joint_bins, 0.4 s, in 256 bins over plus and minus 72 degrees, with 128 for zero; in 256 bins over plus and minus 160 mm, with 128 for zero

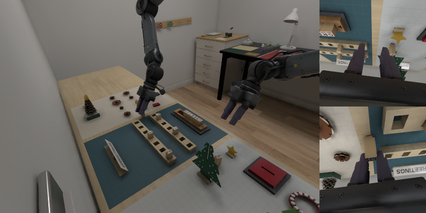R joints 38 47 -105 88 10 -38 89, 416 -251 46, 56 6 -83, -11 99 0, 19. L joints 17 36 -114 108 70 -55 36, 210 114 108, 57 -8 -82, 15 99 0, 33. Torso joints 786. Base. Camera 697 416 505, -44 -73 -52, -83 55 -7

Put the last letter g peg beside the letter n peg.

128 130 130 134 127 124 129 0 128 128 128 128 128 128 128 89 128 128 128 128
